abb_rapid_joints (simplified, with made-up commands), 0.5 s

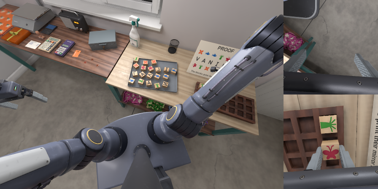R joints 42 25 -28 98 5 41 57, 244 -587 65, 0 0 -100, 81 -58 0, 36. L joints 26 -10 0 105 -18 76 -23, 289 412 294, 0 0 -100, 0 100 0, 110. Torso joints 427. Base. Head -14 66. Camera 29 -15 709, 40 -10 -91, -25 -97 0
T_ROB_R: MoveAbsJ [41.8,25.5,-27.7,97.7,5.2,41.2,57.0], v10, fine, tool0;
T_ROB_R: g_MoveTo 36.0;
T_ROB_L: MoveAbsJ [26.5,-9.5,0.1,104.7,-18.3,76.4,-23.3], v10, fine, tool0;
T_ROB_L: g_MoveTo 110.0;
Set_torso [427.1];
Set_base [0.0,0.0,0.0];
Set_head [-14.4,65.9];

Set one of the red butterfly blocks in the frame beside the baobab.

T_ROB_R: MoveAbsJ [43.5,28.5,-26.6,97.9,6.9,38.0,55.6], v50, fine, tool0;
T_ROB_R: g_MoveTo 29.2;
